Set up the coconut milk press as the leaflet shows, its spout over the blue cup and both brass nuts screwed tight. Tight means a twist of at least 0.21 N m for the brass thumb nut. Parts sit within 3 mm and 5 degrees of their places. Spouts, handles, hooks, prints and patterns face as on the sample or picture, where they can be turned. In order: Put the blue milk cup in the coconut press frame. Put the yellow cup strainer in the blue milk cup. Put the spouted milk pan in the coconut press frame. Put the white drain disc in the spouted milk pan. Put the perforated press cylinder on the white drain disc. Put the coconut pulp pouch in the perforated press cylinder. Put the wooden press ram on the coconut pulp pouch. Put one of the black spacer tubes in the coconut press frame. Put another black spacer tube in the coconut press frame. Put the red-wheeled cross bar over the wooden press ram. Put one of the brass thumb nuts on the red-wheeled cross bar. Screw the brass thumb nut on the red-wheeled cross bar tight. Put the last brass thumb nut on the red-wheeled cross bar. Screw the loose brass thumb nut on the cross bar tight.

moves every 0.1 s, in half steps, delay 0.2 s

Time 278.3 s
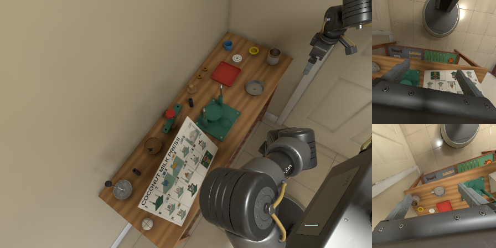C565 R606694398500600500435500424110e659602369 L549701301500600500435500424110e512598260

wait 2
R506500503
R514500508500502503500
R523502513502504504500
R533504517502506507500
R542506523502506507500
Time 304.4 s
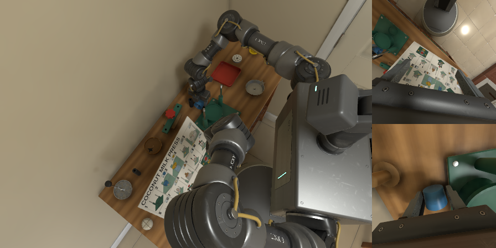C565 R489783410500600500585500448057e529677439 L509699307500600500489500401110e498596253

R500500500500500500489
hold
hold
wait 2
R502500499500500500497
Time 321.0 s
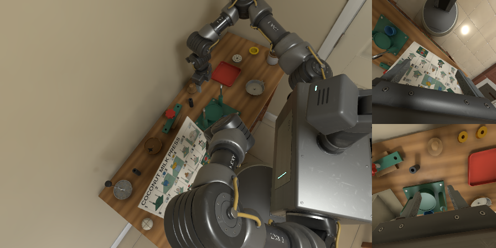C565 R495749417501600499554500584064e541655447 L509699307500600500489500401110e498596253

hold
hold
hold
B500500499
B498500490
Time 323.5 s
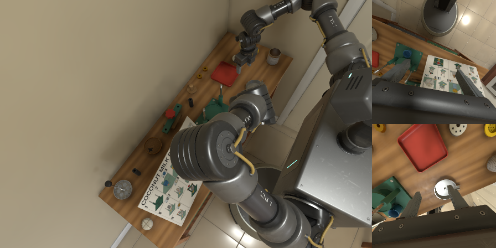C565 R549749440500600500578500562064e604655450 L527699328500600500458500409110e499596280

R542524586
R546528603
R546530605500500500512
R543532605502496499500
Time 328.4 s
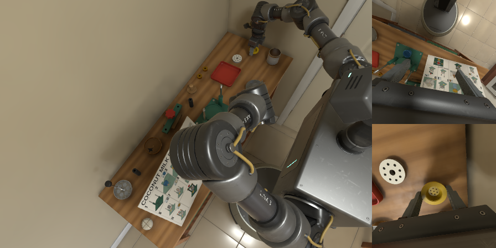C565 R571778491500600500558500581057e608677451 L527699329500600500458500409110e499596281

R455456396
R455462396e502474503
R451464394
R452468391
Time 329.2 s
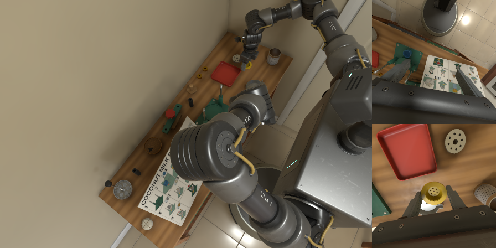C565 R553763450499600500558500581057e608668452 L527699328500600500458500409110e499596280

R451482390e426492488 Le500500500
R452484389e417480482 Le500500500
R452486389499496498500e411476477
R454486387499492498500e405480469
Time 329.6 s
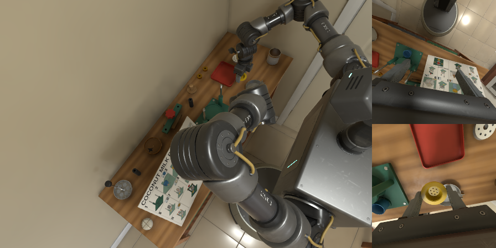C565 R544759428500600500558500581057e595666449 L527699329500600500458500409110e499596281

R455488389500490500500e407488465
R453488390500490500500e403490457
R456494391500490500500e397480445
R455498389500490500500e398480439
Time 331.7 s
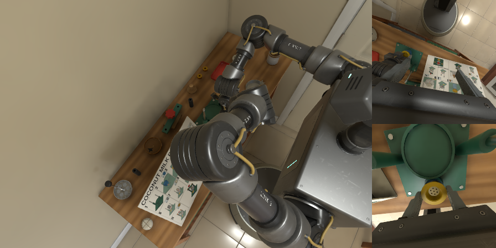C565 R523771377500600500549500587057e550673423 L527699328500600500458500409110e499596280

R500510500
R500510500
R500510500
R500510500
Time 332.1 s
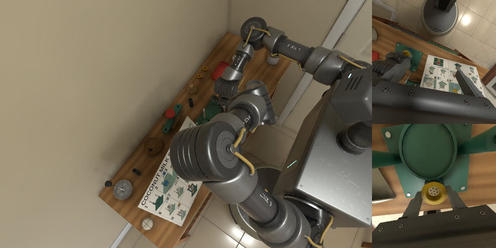C565 R523773377500600500549500587057e550675423 L527699328500600500458500409110e499596280

R500510500
hold
R502504499500498500510
hold
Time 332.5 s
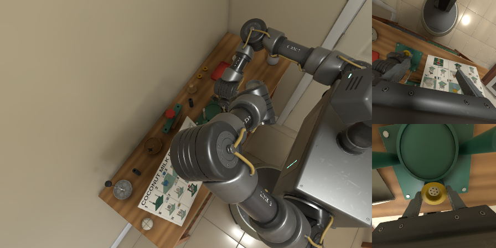C565 R523775377500600500549500587057e550676423 L527699328500600500458500409110e499596280

hold
R500500500
hold
hold
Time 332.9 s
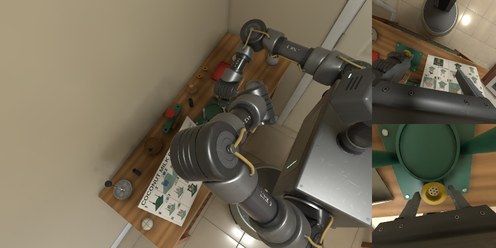C565 R523775377500600500549500587067e550677423 L527699328500600500458500409110e499596280

R500484500
R502466503
R510438510
R520422520500500500540
R537422540500500500540
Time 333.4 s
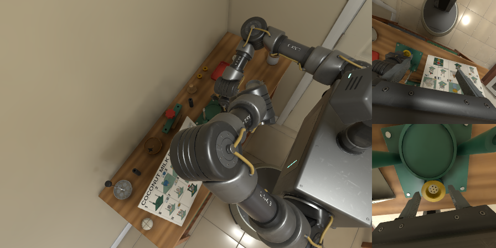C565 R524769378500600500549500587067e551672424 L527699328500600500458500409110e499596280

R556438558500498500539e564444552
R569462573499492498500
R573480578499486498500
R575494581500482500500
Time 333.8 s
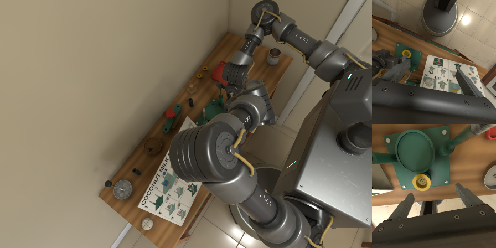C565 R533757388500600500547500588110e563661434 L527699328500600500458500409110e499596280

R574502582502482499500
R572512581502482499500
R570522580500482500500e607512540
R569530583500482500500e607516533
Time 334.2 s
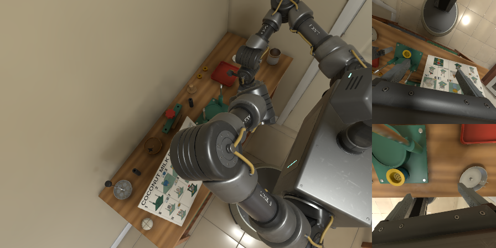C565 R548757404500600500536500593110e583662445 L527699329500600500458500409110e499596280

R564536582500482500500e601520525
R561544579500482500500e594526520
R556552576500482500500
R542556561500484500500
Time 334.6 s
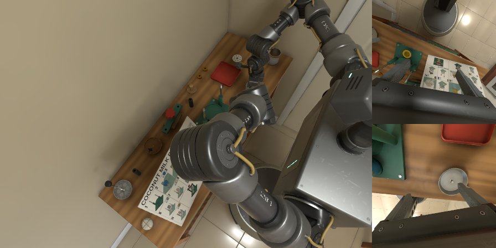C565 R561764420500600500524500597110e604665451 L527699329500600500458500409110e499597280

R529556543502486499500
R516546525502490499500
R506530511
R500516503
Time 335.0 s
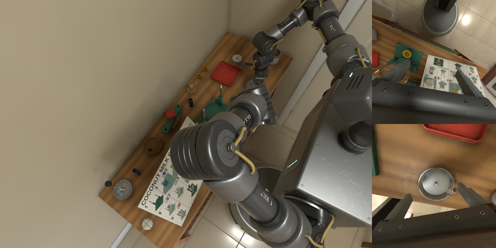C565 R568774430501600500514500599110e612671452 L527699329500600500458500409110e499596281

R499504498501500502500
hold
hold
hold
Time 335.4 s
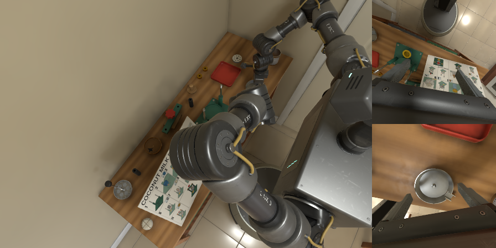C565 R568776430500600500514500599110e613672452 L527699328500600500458500409110e499596281

R500510500
R502520499500502500500
R502528499
R502530499500502500500
R502526499
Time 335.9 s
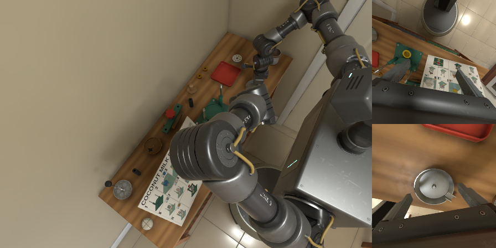C565 R568779430500600500515500599110e612674452 L527699328500600500458500409110e499596281

R500518500
R500510500
R499506498
hold
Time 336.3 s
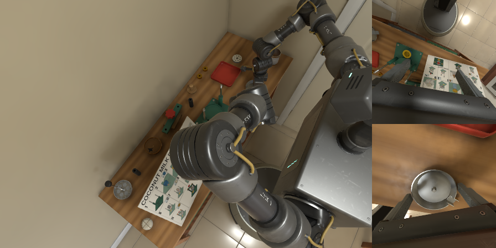C565 R568784430500600500515500599110e611677452 L527699329500600500458500409110e499596281

R500500500
hold
R500500500500502500488
hold
R500500500500500500500
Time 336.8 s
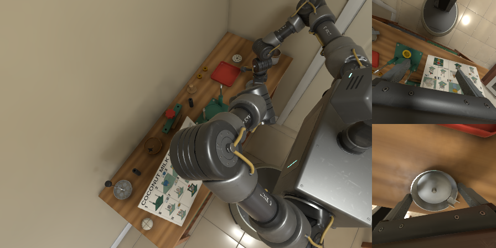C565 R568784430500600500515500599110e611677451 L527699328500600500458500409110e499596281

hold
hold
R500500500500500500494
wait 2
R499482498500504500500
R496462495500508500500
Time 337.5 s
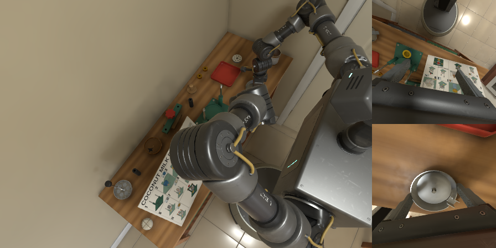C565 R568784430500600500516500599103e611677451 L527699328500600500458500409110e499596281

R483438478500520500500e490464503
R469424458500530500500e467460499
R451428437500538500500e439464495
R438444424500540500500e414474489
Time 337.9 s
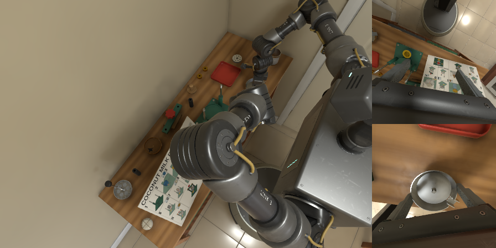C565 R565774426500600500528500596103e609671452 L527699329500600500458500409110e499596281

R431456417499540498500e394478481
R430458415499540498500e390478472 Le500502500
R429454418500540500500e392474465 Le498500501
R429454421500540500500e399474461
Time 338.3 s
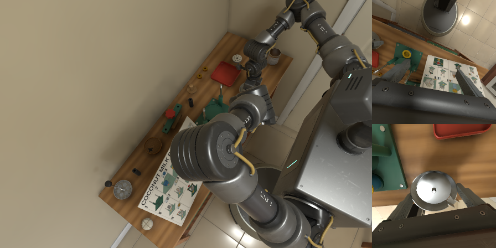C565 R552764411500600500552500585103e591666448 L527699329500600500458500409110e499596280

R427452422500540500500e401470454
R426452423500540500500e405466449
R419454428500540500500e410466442
R412460438500540500500e415454436
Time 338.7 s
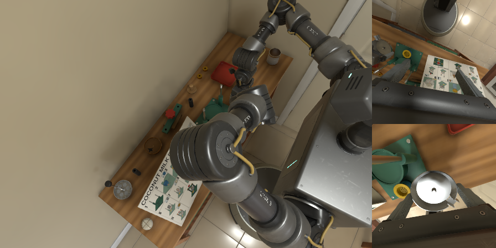C565 R538755395500600500573500568103e571660439 L527699329500600500458500409110e499596281

R402470458500540500500e428458439
R396484480498538501500e439476445
R404516501498538501500
R418544516500536503500
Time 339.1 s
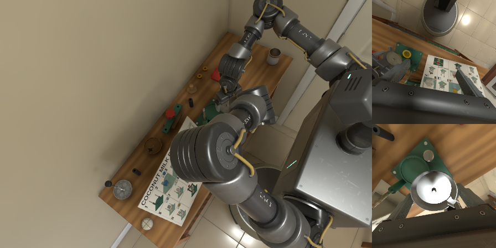C565 R519749386501600500589499546103e555654427 L527699328500600500458500409110e499597280

R444566519501534502500
R468570514501528502500
R489558506500518500500
R497540502500510500500
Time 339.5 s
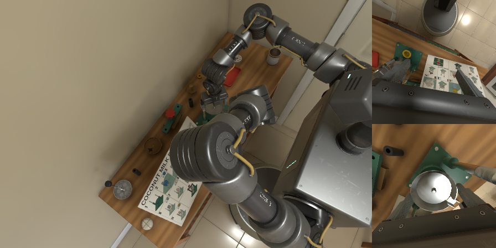C565 R507759389500600500597500524103e549662422 L527699329500600500458500409110e499597280

hold
R503506500501502502500
hold
hold
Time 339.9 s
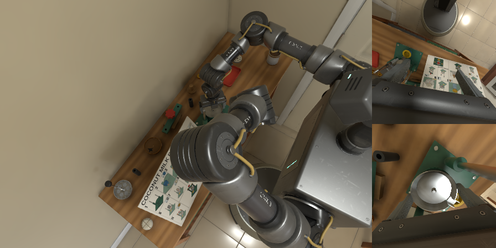C565 R506765389500600500598500520103e549667422 L527699328500600500458500409110e499597280

hold
R500500500
R500506497
R500510497
R502512499
R500510500
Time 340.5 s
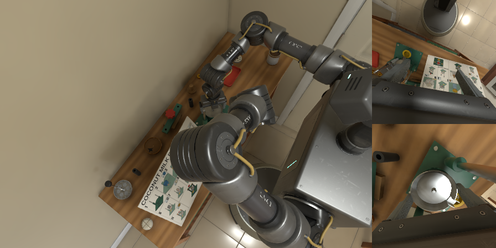C565 R506766389500600500598500519103e549668422 L527699328500600500458500409110e499597280

R500510500
R500508500
R500506500
R500504500500500500510
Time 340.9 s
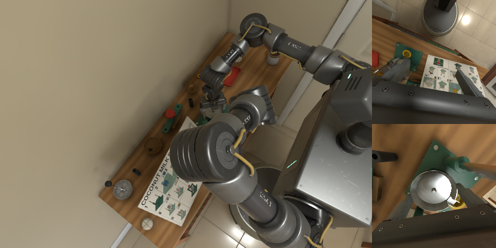C565 R506768389500600500598500519103e548669422 L527699328500600500458500409110e499597280

hold
hold
R502500499
hold
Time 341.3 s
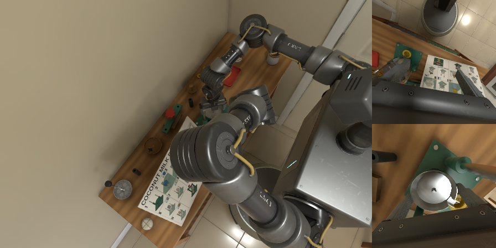C565 R506769389500600500598500519110e548670422 L527699328500600500458500409110e499597280

hold
hold
R500482500
R500462500500500500466
R500428503500502500500
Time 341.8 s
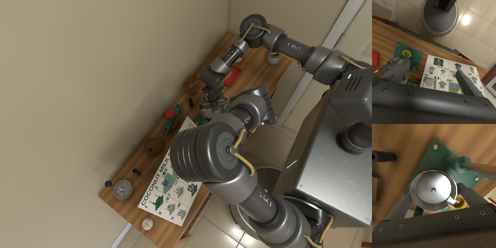C565 R506769389500600500598500519110e548669422 L527699328500600500458500409110e499597280

R502406503e513432510
R503386510500506500500e519412509
R505384516500510500500e524398505
R510386530499512498500e534404509
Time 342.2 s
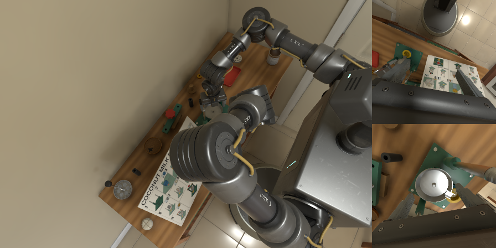C565 R506754390500600500598500518086e551657424 L527699328500600500458500409110e499596281

R515392544499512498500e545416517
R523418565499512498500e553444528
R529446586500512500500e559448529
R533482602500512500500e561470535
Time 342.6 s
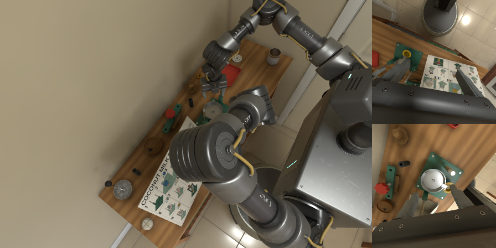C565 R509732396500600500599500510076e559640427 L527699328500600500458500409110e499597280

R537506607500512500500
R540524607500512500500
R541532606502512499500
R545540604502512499500
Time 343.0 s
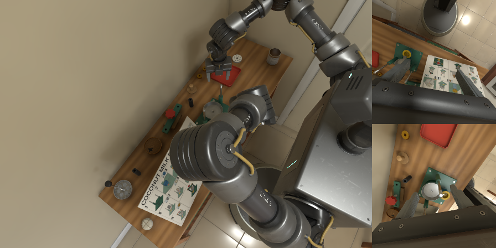C565 R515729416500600499600500502076e572638435 L527699328500600500458500409110e499597280

R547544604502512499500
R548548599500512500500
R550550597500512500500
R550556595500512500500
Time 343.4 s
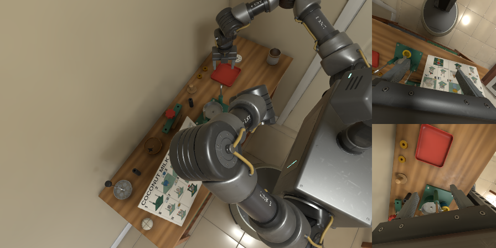C565 R524737437500600500600500494076e582645442 L527699328500600500458500409110e499597280

R547556594501512502500
R546560593501512502500e535554521
R545562591503512500500e528560517
R544568589502512499500
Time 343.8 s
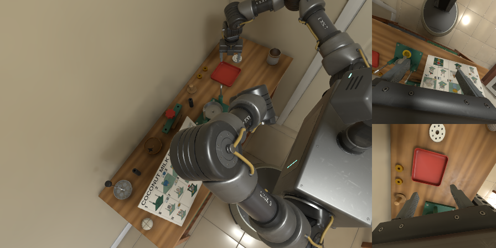C565 R534748456500600499599500486076e589654447 L527699329500600500458500409110e499597280

R541570589502512499500
R539574586e495566504
R534578579
R529578566501500502500
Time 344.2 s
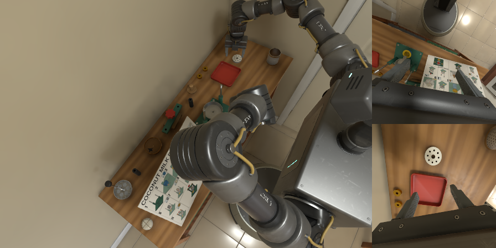C565 R542761473501600499598499478076e591666448 L527699329500600500458500409110e499597280

R520570550
R510554530
R502536513
R498518504
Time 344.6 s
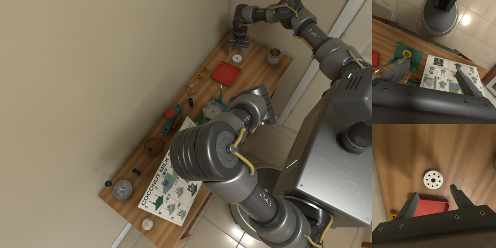C565 R548776486500600500597500478076e586678446 L527699329500600500458500409110e499597280

hold
hold
hold
R500514500
